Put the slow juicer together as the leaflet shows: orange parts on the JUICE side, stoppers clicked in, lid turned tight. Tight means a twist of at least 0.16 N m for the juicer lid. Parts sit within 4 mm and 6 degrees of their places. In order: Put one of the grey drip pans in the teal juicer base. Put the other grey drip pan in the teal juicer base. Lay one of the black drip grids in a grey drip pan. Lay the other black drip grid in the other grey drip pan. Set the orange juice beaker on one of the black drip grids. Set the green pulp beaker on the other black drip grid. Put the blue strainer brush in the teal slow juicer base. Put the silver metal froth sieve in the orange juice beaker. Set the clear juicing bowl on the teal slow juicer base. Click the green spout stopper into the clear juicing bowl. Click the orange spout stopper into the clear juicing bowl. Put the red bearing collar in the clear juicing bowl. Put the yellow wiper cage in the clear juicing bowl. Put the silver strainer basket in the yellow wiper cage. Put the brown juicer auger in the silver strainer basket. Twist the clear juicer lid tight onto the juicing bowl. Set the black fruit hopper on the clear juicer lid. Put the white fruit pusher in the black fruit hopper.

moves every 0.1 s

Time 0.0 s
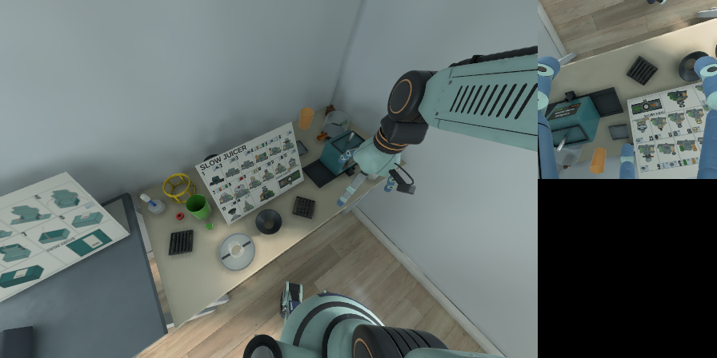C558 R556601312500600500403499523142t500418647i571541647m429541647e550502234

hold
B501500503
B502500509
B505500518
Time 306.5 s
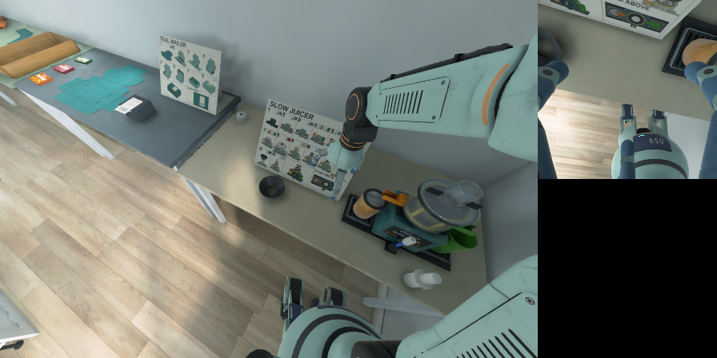C558 R545618327501600500574500433130t500427647i563536647m437537647e549509255

R458532515500487501500
R457532515500487501500
R458532514501488501500
R458532514501488501500
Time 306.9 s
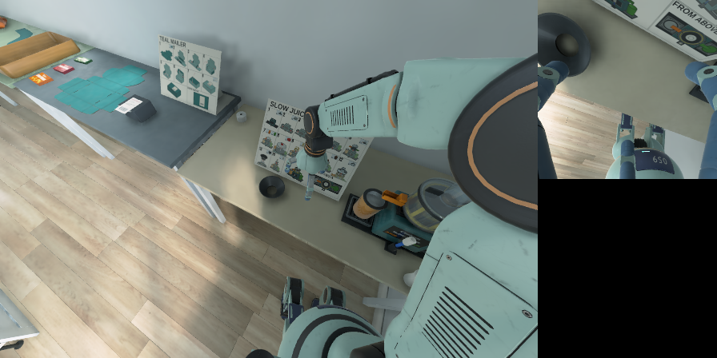C558 R527631334500600500586499448130t500427647i563536647m437537647e542516268

R458532514500487501500
R459532515500487501500
R461530514501488500500
R465527512501490500500
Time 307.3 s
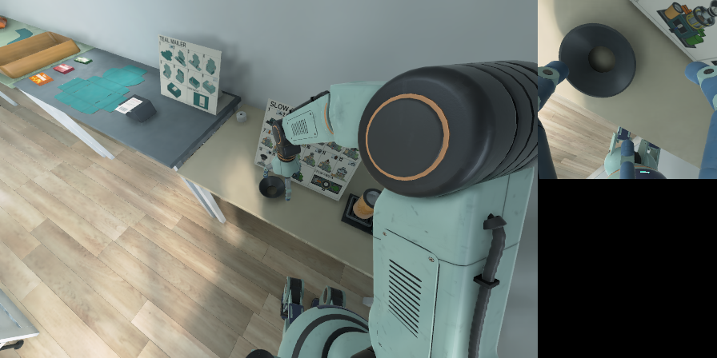C558 R508645340501600500594499466130t500427647i563536647m437537647e533526279

R474520509500493501500
R482514506500495501500
R491507503501497501500
hold
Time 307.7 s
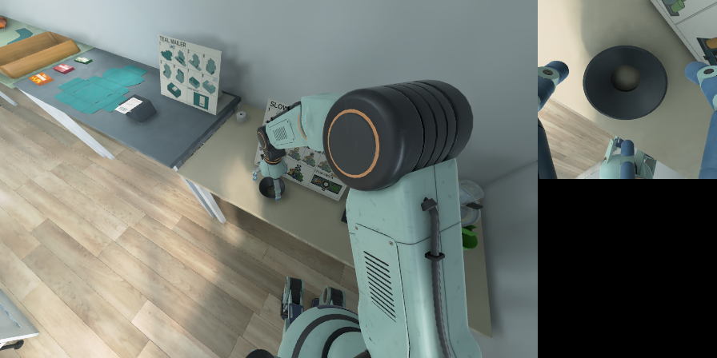C558 R500651343500600500596500474130t500427647i563536647m437537647e528532284

hold
R501500500500500500500
R500501500
R499507500
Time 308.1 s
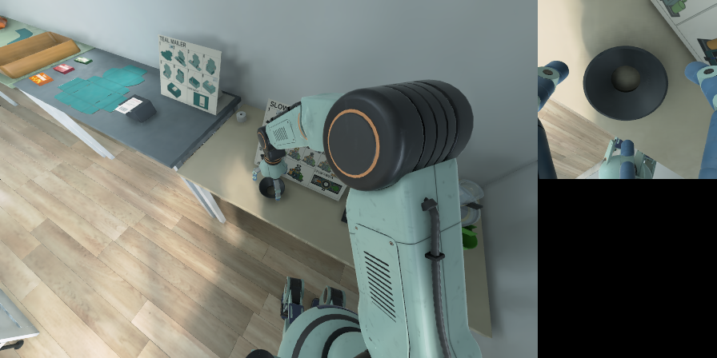C558 R500651343500600500597500474130t500427647i563536647m437537647e528532284

R498514499
R499518500
R500520500
R500519500
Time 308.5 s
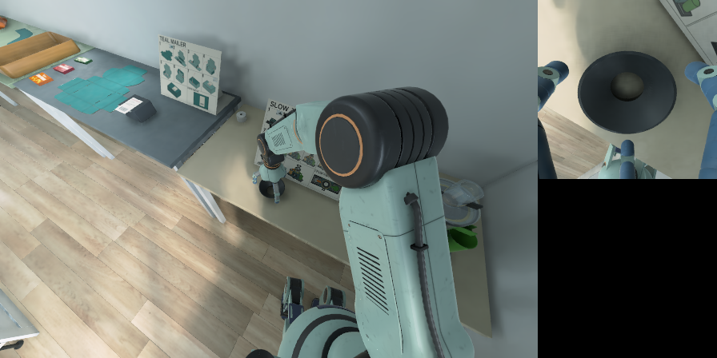C558 R499659343500600500597500474130t500427647i563536647m437537647e526536287

R500517499
R500509500
R500503500
hold
hold
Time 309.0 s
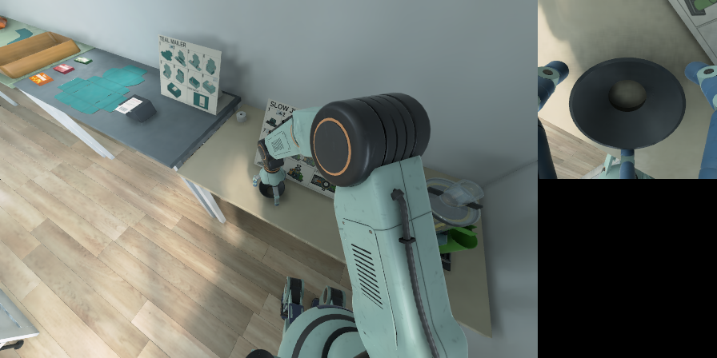C558 R499663343500600500596500474130t500427647i563536647m437537647e525539289

Rt500513500i490494500m510494500
hold
Rt500510500i490494500m510494500
Rt500505500m509495500
